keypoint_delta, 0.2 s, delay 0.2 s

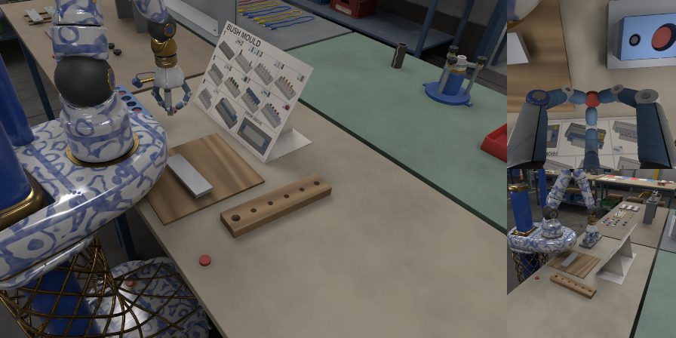R -221 610 984, 1 100 1, -5 0 100, 19, tips 0 -16 133, 16 9 133, -16 9 133. Base. Camera 707, 2 64 76, 100 -3 0

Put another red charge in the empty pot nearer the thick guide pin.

R412489552499500517500500487t500504497i494497497m506497497 B500500500
